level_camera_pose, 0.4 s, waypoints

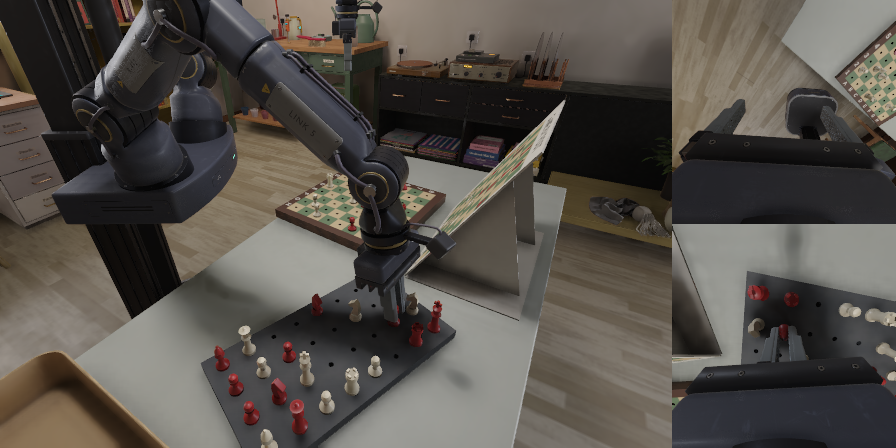R 82 422 397, 14 98 -11, -61 0 -79, 12. L 31 179 1184, 0 100 0, -2 0 -100, 110. Base. Camera 468, -1 55 84, 100 2 0
R521605349514598489439500421012 L508545546500600500498500400110 B500500500

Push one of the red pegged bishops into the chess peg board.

R521596350514598489439500421000
